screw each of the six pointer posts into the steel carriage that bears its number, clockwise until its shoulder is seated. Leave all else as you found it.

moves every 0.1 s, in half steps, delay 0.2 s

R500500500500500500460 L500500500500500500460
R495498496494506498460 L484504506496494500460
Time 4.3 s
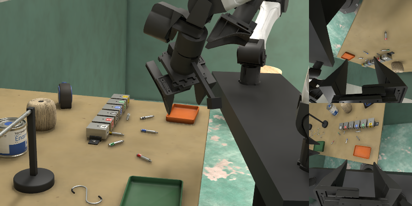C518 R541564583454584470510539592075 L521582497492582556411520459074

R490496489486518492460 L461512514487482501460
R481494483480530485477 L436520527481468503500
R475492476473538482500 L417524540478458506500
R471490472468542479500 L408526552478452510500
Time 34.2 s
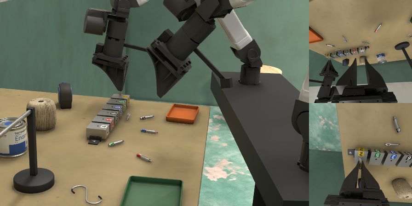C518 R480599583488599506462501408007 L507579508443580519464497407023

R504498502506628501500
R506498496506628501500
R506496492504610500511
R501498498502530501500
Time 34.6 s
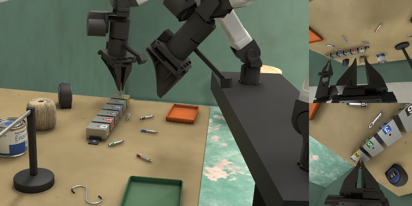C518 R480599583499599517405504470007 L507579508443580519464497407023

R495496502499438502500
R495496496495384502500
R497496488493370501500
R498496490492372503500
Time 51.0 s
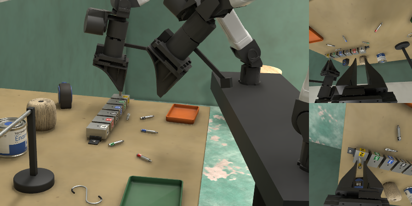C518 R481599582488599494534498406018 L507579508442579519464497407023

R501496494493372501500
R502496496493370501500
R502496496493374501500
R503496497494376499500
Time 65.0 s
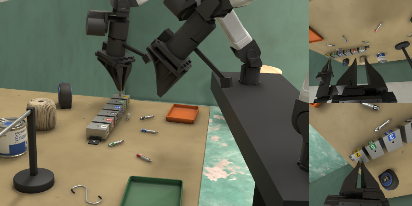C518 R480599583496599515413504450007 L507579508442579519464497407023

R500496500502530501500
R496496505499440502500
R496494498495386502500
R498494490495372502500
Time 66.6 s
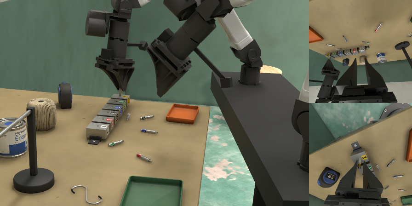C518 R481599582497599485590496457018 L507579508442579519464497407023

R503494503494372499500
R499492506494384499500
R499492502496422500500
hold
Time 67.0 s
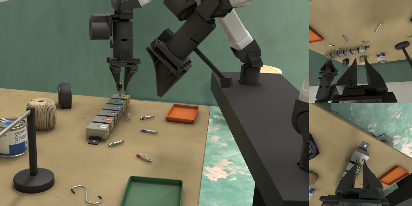C518 R481599583512598485591495540018 L507579508442579519464497407023

hold
hold
R491494500501550503482
R489494500502600505500
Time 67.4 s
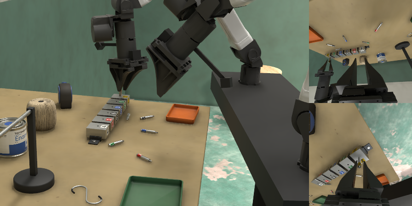C518 R482599583516598487579495561018 L507579508442579519464497407023

R492492503506626502500
R494494504506628502500
R496494505506628502500
R496494505506628501500
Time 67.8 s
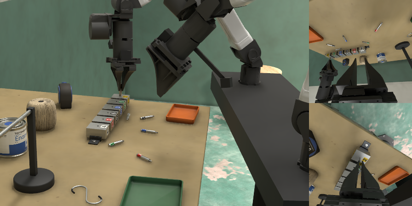C518 R481599582504598482600496502007 L507579508442579519464497407023

R497494503506628501500
R497494503506628501500
R498494504504630502500
R499492502504628502500
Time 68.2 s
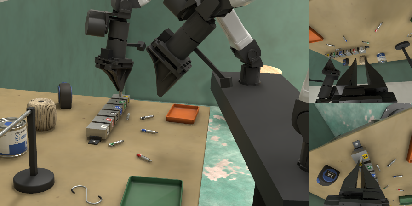C518 R480599583489599490556498417007 L507578508442579519464497407023

R504494502504628500500
R507494503505628498500
R508494501505628498500
R508494501505626498500
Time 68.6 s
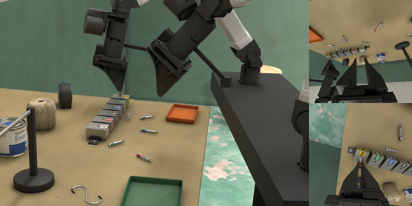C518 R480599583486599503483501402007 L507578508442579519464497407023

R506492501505628498500
R506492501504628500500
R507494494504626500500
R507494490504610500511
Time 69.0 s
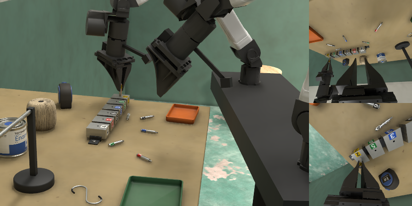C518 R480599584495599515413504450007 L507578508442579519464497407023

R502494496502530501500
R496494500497442503500
R494494493494388504500
R497494486493374501500
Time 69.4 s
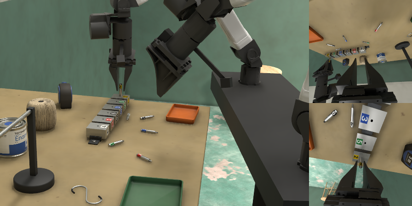C518 R481599583503598518400505494018 L507578508442579519464497407023

R501494492496376500500
R500494496495376502500
R495494496494376504500
R498494495495376502500
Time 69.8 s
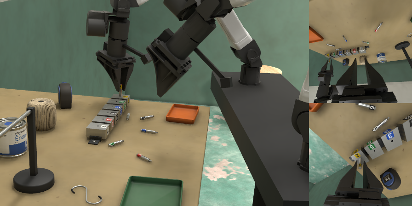C518 R481599582490599509446502416018 L507578508442579519464497407023

R501494494495376502500
R500494496495390502482
R499496502497470501500
R502496510503560499500
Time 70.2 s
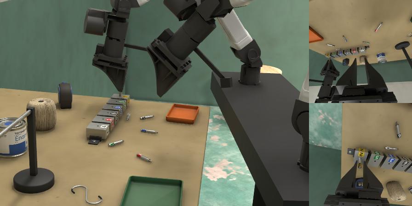C518 R481599582487599497516499401018 L507578508442579519464497407023

R503496503504610500500
R504496502504624500500
R503496503506626501500
R503496503506624501500
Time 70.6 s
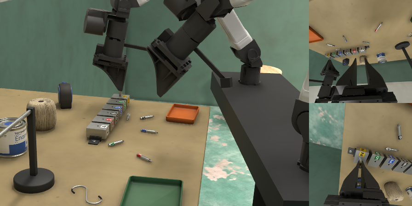C518 R480599583487599504479501402007 L507578508442579519464497407023

R503496503506624501500
R504496502504624500500
R505496498504624500500
R506496492504618500500
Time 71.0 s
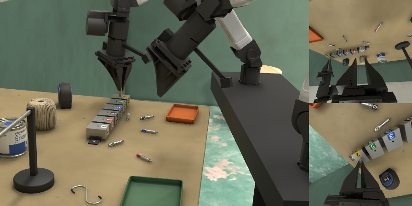C518 R480599583497599516408504460007 L507578508442579519464497407023

R504496495503580499500
R504496495500536500500
hold
hold
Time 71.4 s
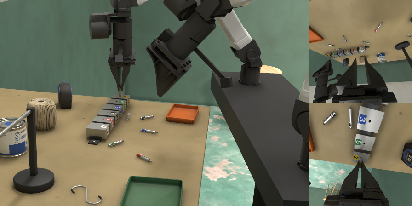C518 R481599583506598518401504513007 L507578508442579519464497407023

R504496495498502499515 L491502500500486496500
R502490494498502499517 L481508503500474491500
R499462493497502501500 L470514509498460488500
R495430491496500505500 L465518511498450488500
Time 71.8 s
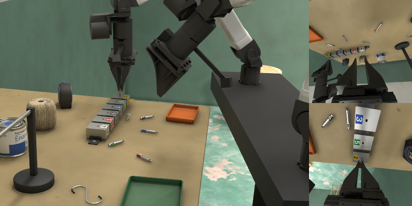C518 R481599583507598518401504514024 L506579508443580516469497405023

R499412482492484508500 L460522507498446490500
R510412472490464509500 L460526507497446492500
R525432458485442509500 L458530506495446496500
R534454452480426511500 L455534502494444498500
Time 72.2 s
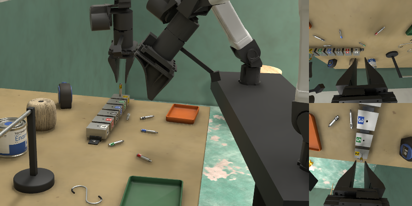C518 R482589581505599516400504507024 L499582510446584498502498400023

R540472452480418511500 L454538502493444501500
R545478456483414514500 L453542504491444505500
R543482462486414518500 L452554499490444509500
R543482466488414519500 L456566496489448510500
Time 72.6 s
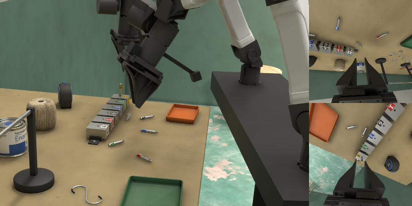C518 R488581573494600504409496459024 L491588511452584476538495408023

R541486472489416521500 L469572495492464508500
R541488476490416524500 L487570494494480504500
R538492482491418526500 L499556497
R536494483492418529500 L499542493
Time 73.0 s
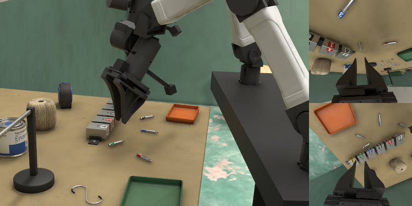C518 R497579567482598487454480413024 L484601511457580458564494423023

R535496485495418533500 L503528493
R532498486496420533500
R528498486498418536500
R523500486499420539500 L502514494
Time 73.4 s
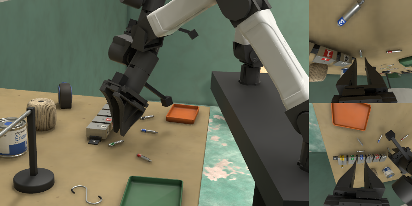C518 R503579564474592471511473404024 L484605511457579458565495424023

R522498485500422541500
R521498483499426543500
R515496485499438539500
R512496488500452530500
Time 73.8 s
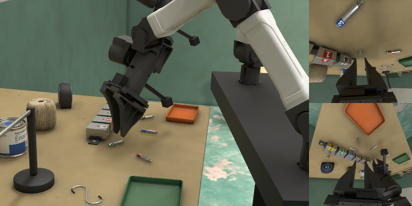C518 R507580562470585456564484425024 L484605511457580457565494424023

R510496491501466522500
R509498493500476515500
hold
R504498495498494504500
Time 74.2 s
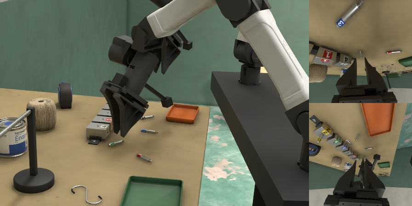C518 R508579560468580449581495442024 L484605511457580457565494424023

hold
hold
L501524492499500497500
L501536487500500496500
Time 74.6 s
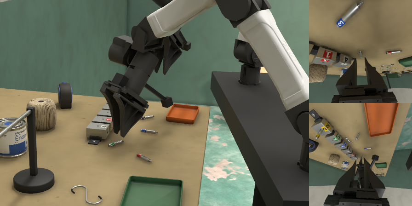C518 R508579560469580448583497444024 L484605511457580457565494424023

L502538490
L501532492
L502524494
L504522495
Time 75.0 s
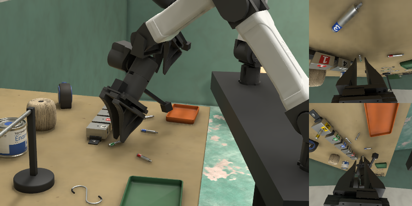C518 R508579560469580448583497444024 L483609510457580458565494424023

hold
L502516494
L502516494500500496477
hold
hold
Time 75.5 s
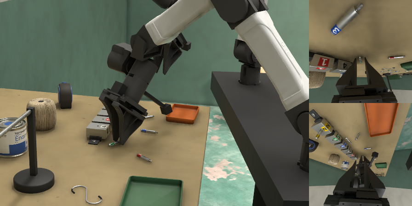C518 R508579560469580448583497444024 L483610510458580458565494424012

hold
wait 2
R499504497493506495500 L498476499500500500500
R496510494487514490500 L496436505503502499500
R493514491479520484500 L503412514509516493500
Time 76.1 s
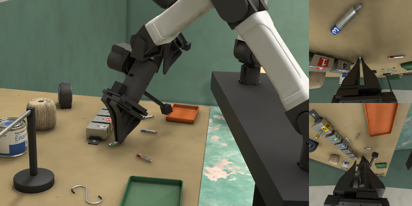C518 R508579560468579448582495443024 L483609510458580458565494424007

R491514490476524481500 L510408528518532488500
R491512490474524480500 L516432538523546486500
R492510488471522481500 L520460539526556485500
R491508490472522479500 L524480534525562487500
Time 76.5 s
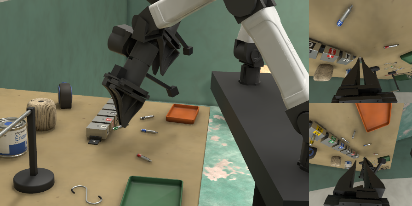C518 R506580557468573439570475433024 L487596515459588476544496410007

R491506490472522479500 L526484531524564491500
R491502490472522479500 L523484532523566497500
R492500492470520478500 L520480535525568502500
R492498494471520477500 L518478534525566508500
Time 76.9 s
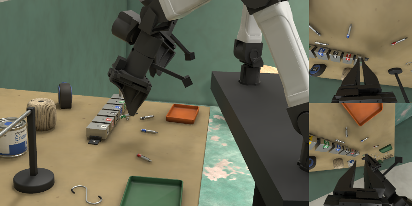C518 R504580555467565432557456431024 L491595521462592504507508401007

R493498495471518477500 L514474532524566515500
R495498496472518475500 L513474530523566518500
R494498498470518474500 L512472527524564521500
R493494501470516474500 L515470526524564526500
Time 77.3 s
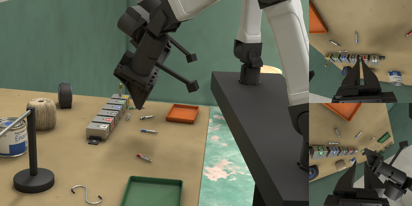C518 R503578554467556424541436435024 L495592527465587535463521410007

R495492502470514474500 L516468524522562529500
R497492503472514475500 L514466523523560532500
R498492506470514474500 L514464523524558534500
R499492506471512472500 L516462522525558539500
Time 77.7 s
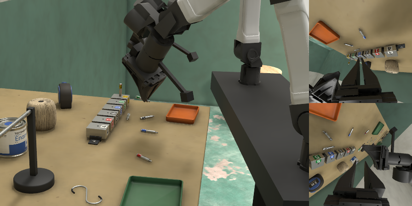C518 R501576554467546418523419446024 L498588532472575560426523437007

R502494501473510473500 L516462522524554541500
R506502487479506478500 L516464518521546537500
R510510476487502486500 L512468512516534529500
R510514476 L509474508512524523500
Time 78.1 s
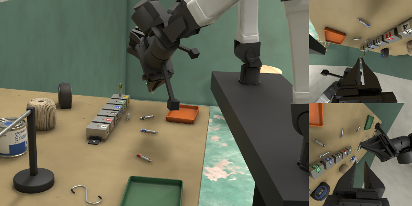C518 R501574553468536413505408460024 L502583536481559578405509470007

R510514478 L506480507508516517500
R506512487 L503486503507508509500
L500488500
hold
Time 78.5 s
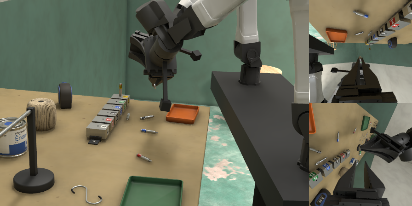C518 R502575550469534412503407463024 L503581538484553583402500481007

L500490500503502503500
R504510495
R505518485
R505524474
R508526466
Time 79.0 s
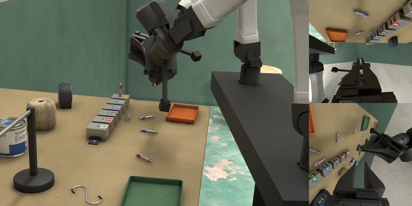C518 R502576548469534411503407463024 L503581537485553583402500482007

R510524463501500498500
R508522466
R507518475
R505516483501500498500
